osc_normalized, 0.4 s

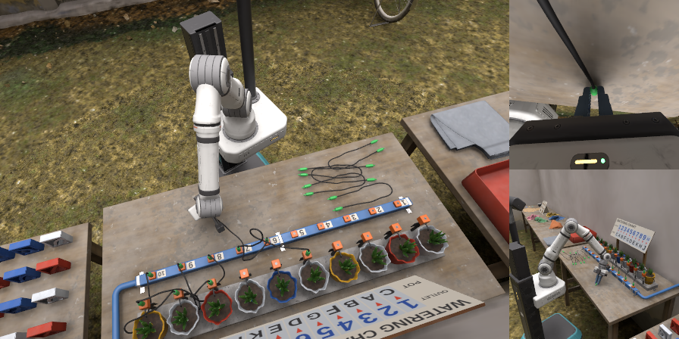R 316 -329 24, -50 -4 -87, 11 -99 -1, 11. Base. Camera 802 -364 969, -45 26 -85, 56 83 -5

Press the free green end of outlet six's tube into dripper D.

[0.147, 0.170, 0.407, 0.009, -0.175, -0.103, 0.99, 0.000, 0.000, 0.000]
